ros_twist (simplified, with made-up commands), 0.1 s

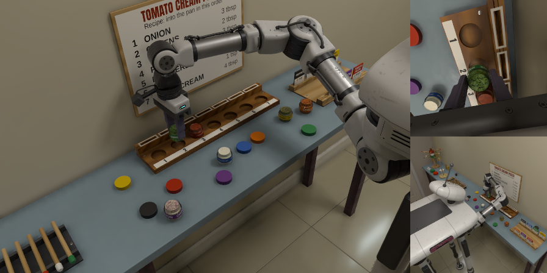R 697 260 786, -1 0 -100, 100 1 -1, 40. Base. Camera 16 618 1379, 65 -43 -63, -61 -79 -8

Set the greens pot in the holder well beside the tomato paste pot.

twist: {linear: {x: 0.001, y: -0.001, z: -0.006}, angular: {x: 0.00, y: 0.00, z: 0.00}}
gripper: {position: 0.030}
cmd_vel: {linear: {x: 0.000, y: 0.000}, angular: {z: 0.00}}
